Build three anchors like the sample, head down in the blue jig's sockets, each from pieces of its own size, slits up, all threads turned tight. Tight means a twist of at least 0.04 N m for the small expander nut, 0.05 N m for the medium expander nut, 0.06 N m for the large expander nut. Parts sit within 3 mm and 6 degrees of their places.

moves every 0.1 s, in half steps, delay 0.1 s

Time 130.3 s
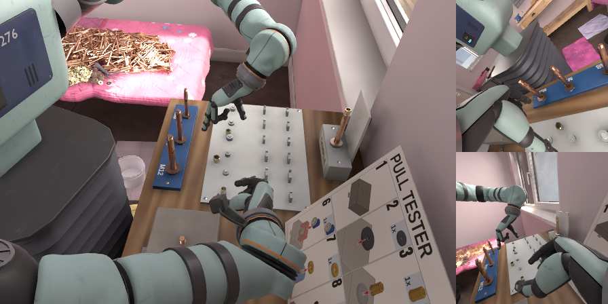C547 R509625339442558558571500571021t513516604i513562606m505537562e459569270 L506639399500600500591500542060t513511603i513414605m506463562e490583466

R492496471502506499500 L507496473500506500500 B499499518
R491496470500508500500 L508496470500508500500 B499499518
R491496467500508500500 L508498470500508500500 B499500519
R491496467500508500500 L508496470500508500500 B499500521
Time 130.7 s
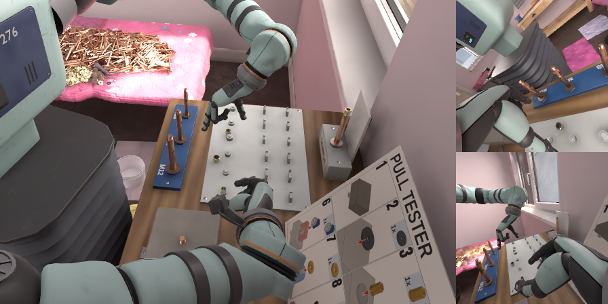C547 R509625339442557558571500571021t513516604i513562606m505537562e461568267 L506639399500600500591500542060t513511603i513414605m506463562e488585465

R491498467500508500500 L509496469500508500500 B499500522
R490498465500508500500 L510498466499508498500 B499500522
R490496465500508500500 L509498464500508497500 B499500522
R490496463500508500500 L509496464502510499500 B499500523
